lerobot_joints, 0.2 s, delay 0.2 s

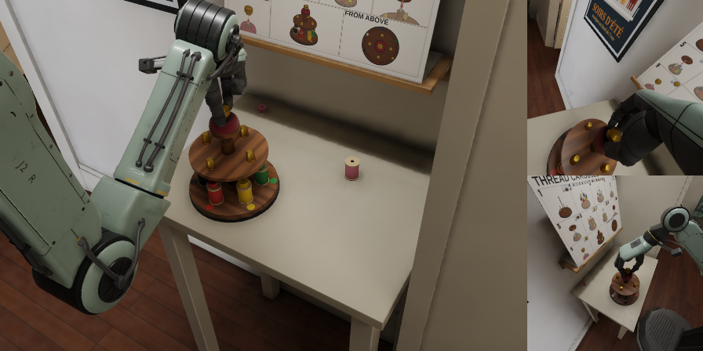R joints -17 0 125 18 -91 -25, 475 202 207, 0 0 -100, 68 74 0, 26, tips 20 34 148, 31 78 150, 8 79 150, -13 49 79. Torso joints 787. Camera 41 -454 800, 44 56 -70, 73 -67 -8
{"j1.pos": -16.9, "j2.pos": -0.1, "j3.pos": 124.6, "j4.pos": 17.6, "j5.pos": -91.3, "j6.pos": -25.0, "grip.pos": 23, "thumb_x.pos": 19.6, "thumb_y.pos": 33.6, "thumb_z.pos": 148.1, "index_x.pos": 31.0, "index_y.pos": 78.5, "index_z.pos": 150.0, "middle_x.pos": 8.4, "middle_y.pos": 79.3, "middle_z.pos": 149.5, "ring_x.pos": -13.4, "ring_y.pos": 48.6, "ring_z.pos": 79.3, "t1.pos": 787.1}

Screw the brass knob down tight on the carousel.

{"j1.pos": -15.4, "j2.pos": 1.0, "j3.pos": 123.5, "j4.pos": 21.2, "j5.pos": -93.0, "j6.pos": -29.8, "grip.pos": 18, "thumb_x.pos": 19.8, "thumb_y.pos": 35.3, "thumb_z.pos": 148.3, "index_x.pos": 30.3, "index_y.pos": 75.0, "index_z.pos": 149.6, "middle_x.pos": 8.4, "middle_y.pos": 76.5, "middle_z.pos": 149.1, "ring_x.pos": -13.4, "ring_y.pos": 48.7, "ring_z.pos": 79.4, "t1.pos": 787.1}
